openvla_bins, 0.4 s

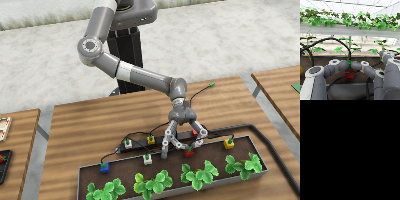R 145 177 711, 11 84 -53, -99 11 -3, 5, tips 0 -16 158, 30 94 176, 0 12 161, -30 95 176. Base. Camera 1621, -5 -63 -78

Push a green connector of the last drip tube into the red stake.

127 128 130 131 127 128 31 128 106 139 128 149 115 128 160 146 128 149 115 128 128 128
